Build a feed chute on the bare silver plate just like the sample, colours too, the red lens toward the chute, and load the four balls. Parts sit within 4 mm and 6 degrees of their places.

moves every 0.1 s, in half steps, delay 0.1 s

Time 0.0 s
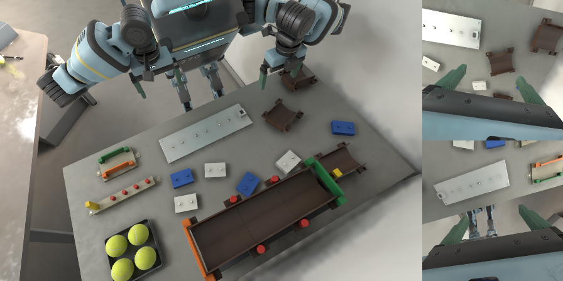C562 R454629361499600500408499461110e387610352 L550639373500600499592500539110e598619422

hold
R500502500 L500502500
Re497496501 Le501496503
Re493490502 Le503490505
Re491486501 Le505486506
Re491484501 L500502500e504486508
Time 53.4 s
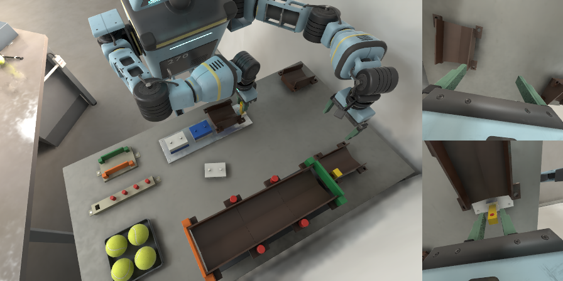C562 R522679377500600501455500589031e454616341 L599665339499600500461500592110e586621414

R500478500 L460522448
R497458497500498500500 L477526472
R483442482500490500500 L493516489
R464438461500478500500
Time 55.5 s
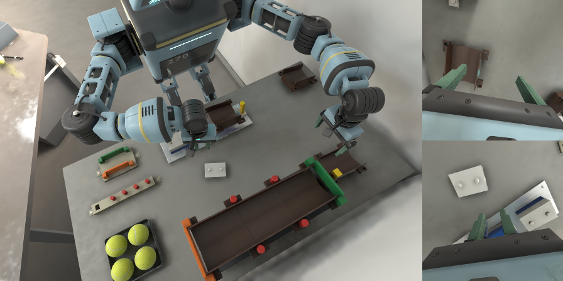C562 R482679332500600500400500498031e405622327 L593669331499600500461500592110e579622407

B525500500
R504504495 B538501500
B544501500
B540501500
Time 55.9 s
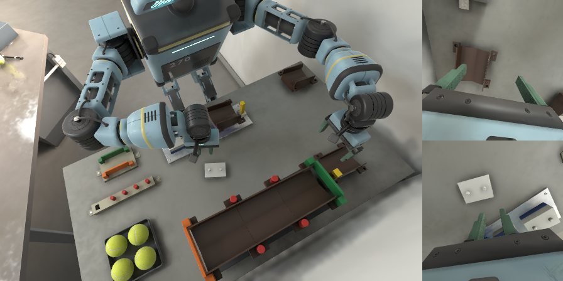C562 R487679322500600500400500499031e411622314 L598669321500600500461500592110e586623394

R499498504 B527501500
hold
hold
hold
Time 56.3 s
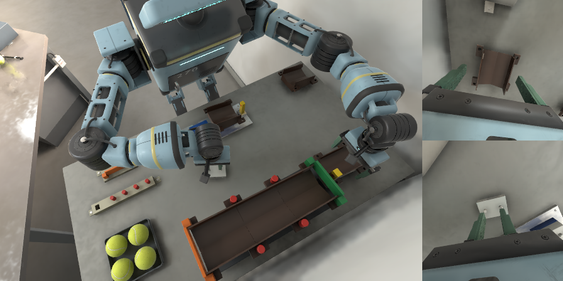C562 R492679313500600501400500499031e415622308 L603670312499600500461500592110e589622388

hold
hold
hold
hold
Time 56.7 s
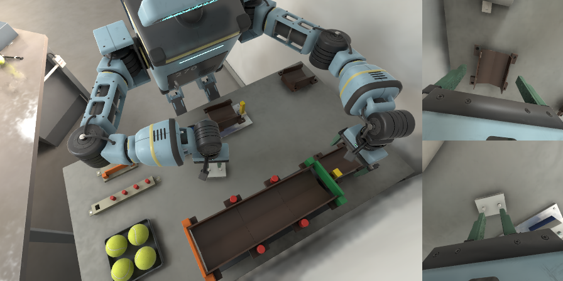C562 R492679314500600501400500499031e415622309 L603670313499600500461500592110e589623388

R501510503500500500540 L503502505
R506520502500498500540 L506508506
R504518501500498500540 L505514504
R502506501500500500540 L501514503
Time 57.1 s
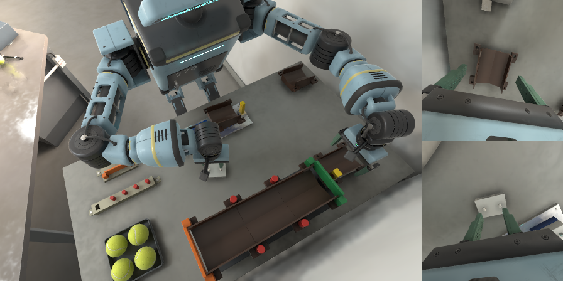C562 R492682314500600500400500498057e416624308 L604671314499600500461500592110e590623389

R498500499500500500539 L499510502
hold
R500500500
hold
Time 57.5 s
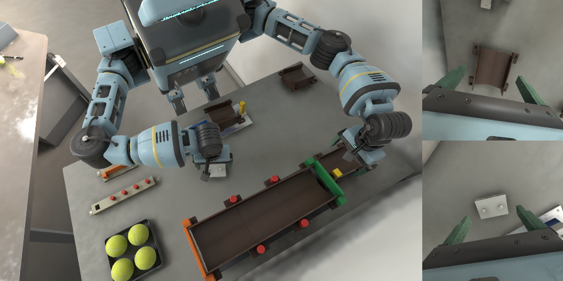C562 R492682314500600500400500498103e415624308 L604672314500600500461500592110e591624390

hold
hold
R502518501 L498518499
R504536501 L497536501
R502548501499500502500 L499548502
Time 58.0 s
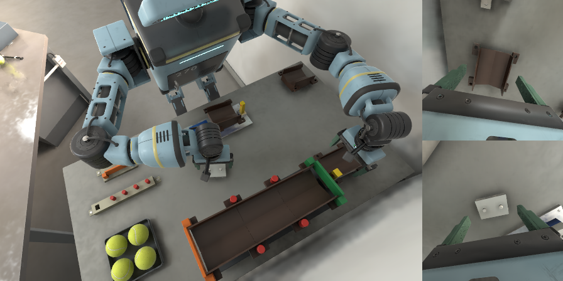C562 R492685314500600501400500498103e416626308 L603675314499600500461500592110e591626390

R502548501497500501500 L502548501498500499500
R500542500 L500542500
R500528500 L500530500
R500514500 L500514500
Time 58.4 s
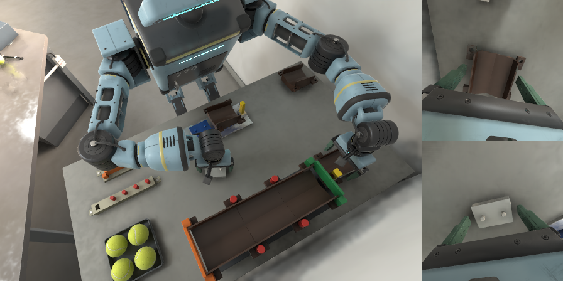C562 R493694314499600500400499498103e417630309 L603684314500600499461501592110e591630391

R500504500
L500500500
R500500500
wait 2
R500500500500500500460 L500500500500500500460
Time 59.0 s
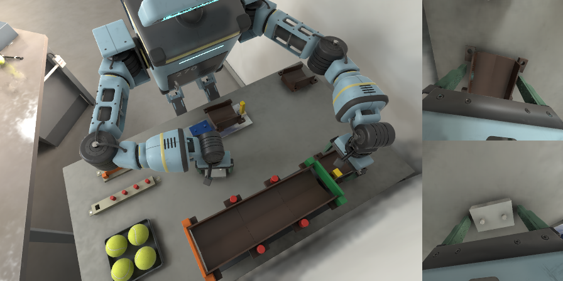C562 R493695314499600500400499497103e417630309 L603686314500600499461501592110e591631391

R500500500500500500460 L500500500500500500460
R500500500500500500460 L500500500500500500460
R500500500500500500460 L500500500500500500460
R500500500500500500490 L500500500500500500490
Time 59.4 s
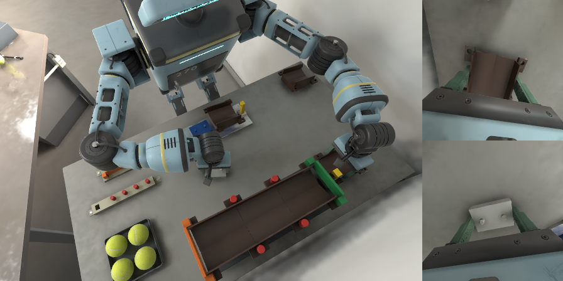C562 R493695314499600500400499497079e417630309 L603686314500600499461501592088e591631391

R500500500500500500490 L500500500500500500490
R500490500500500500490 L500490500500498500490
R500474500 L500470500
R499452497500494500500 L500444500498486499500
R495430494500486500500 L497424501501468498500
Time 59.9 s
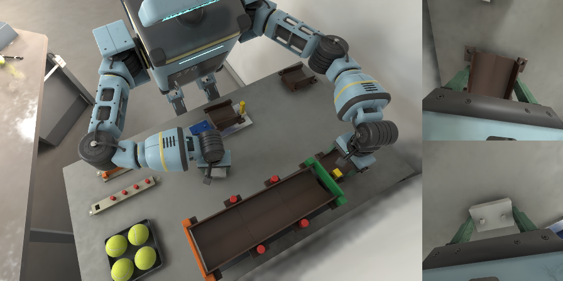C562 R493690314499600499400499496079e416628308 L603680314500600499456501590088e592628391

R490418484500478500500 L497420503501452498500
R485412468500470500500e485450502 L492428504500440500500
R474428448502468501500 L492438506500434500500
R464454428500468500500 L491440508501434498500
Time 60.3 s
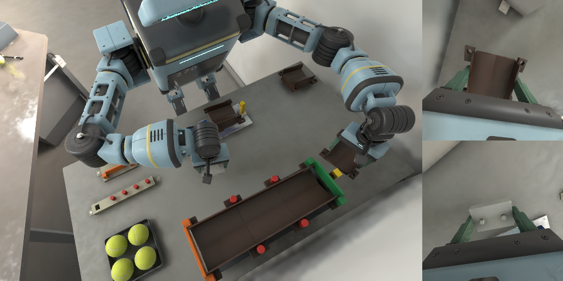C562 R489672307499600500403499476079e413619309 L602664315500600499423501564088e592621391

R459486418500470500500 L488444511501434498500
R460504420500472500500 L484444512500434500500
R469518440500480500500 L480446517500434500500
R482524465498490499500 L476452522500434500500
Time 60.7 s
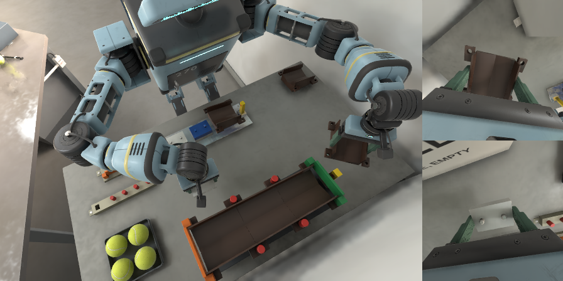C562 R481672291500600501410500457079e407620309 L599652318501600499402501519088e593616393

R494520486498496499500 L469460526500432500500
R499508496 L463468530500432500500e518478524
Re500498500 L458480535500434500500e520468531
L455490536500434500500e519472533
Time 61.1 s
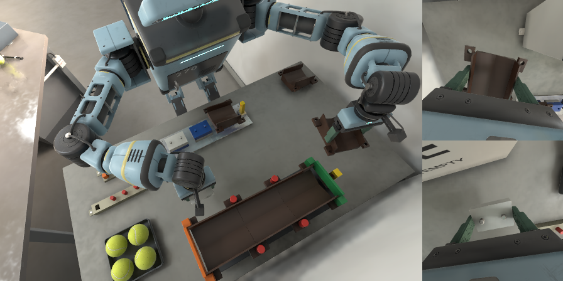C562 R481675289500600500411500455079e406621309 L591646324502600498405501469088e597611399

L451496535502432501500e514488523
R500500500 L449498530502432501500e509494518
L448500526502434501500
L444498518500434500500
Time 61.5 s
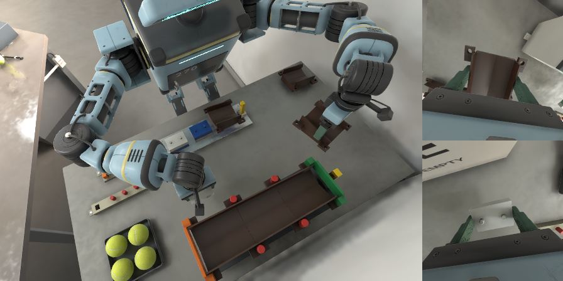C562 R480675289500600500410500455079e406621309 L580646331502600500432501427088e599609403

L442498511500432500500
L442500505500432500500
L442500499500434500500
L442498490499434502500
